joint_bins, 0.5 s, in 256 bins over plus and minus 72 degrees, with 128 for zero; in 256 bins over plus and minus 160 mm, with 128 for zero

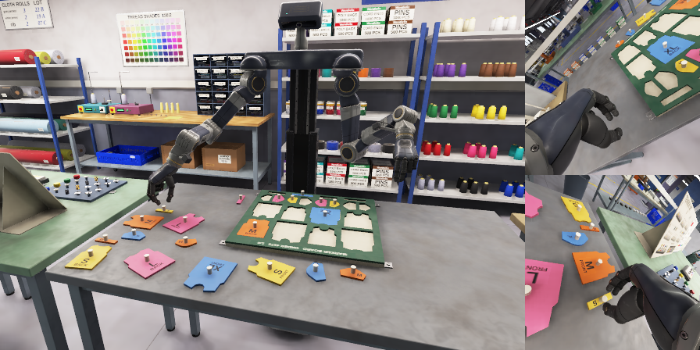R joints 47 49 -62 65 10 -73 61, 598 -412 48, 0 0 -100, 64 -77 -1, 22, tips 15 29 124, 23 65 125, 6 65 125, -10 40 66, -21 39 59. L joints 90 13 -37 115 36 -97 -38, 342 419 119, 0 0 -100, -100 0 0, 21, tips 15 -28 125, 23 -65 125, 6 -65 125, -10 -41 66, -21 -39 60. Torso joints 665. Base. Camera 1535 224 513, -91 -25 -33, -26 97 -1

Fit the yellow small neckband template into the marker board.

128 128 128 128 128 128 128 57 128 128 128 128 128 128 128 128 128 128 128 128 128 128 128 128 128 128 128 128 128 128 56 128 128 128 128 128 128 128 128 128 128 128 128 128 128 128 128 128 128 128
